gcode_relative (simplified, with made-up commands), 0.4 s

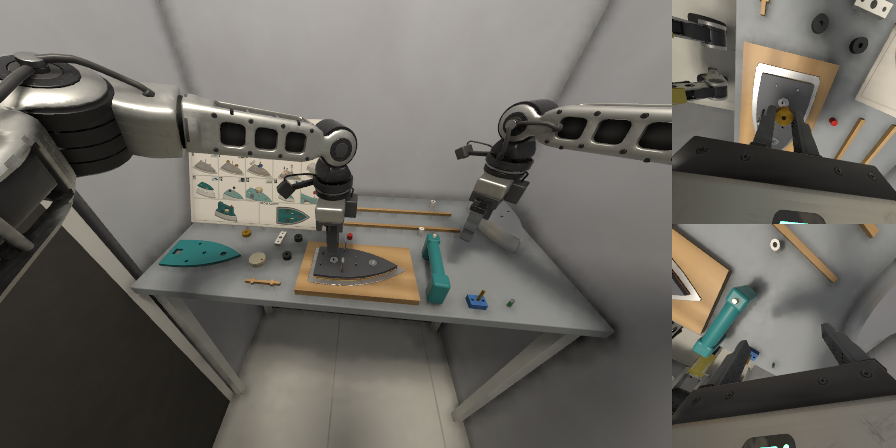R 538 -265 113, 0 1 -100, 76 -65 0, 99. L 478 45 89, 0 1 -100, 100 -3 0, 23. Base. Camera 126 7 413, 79 7 -61, 9 -100 0

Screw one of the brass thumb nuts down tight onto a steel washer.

T2 G91 G1 X-0.5 Y-1.2 Z-1.9 A0.0 B0.0 C0.4 S18.8
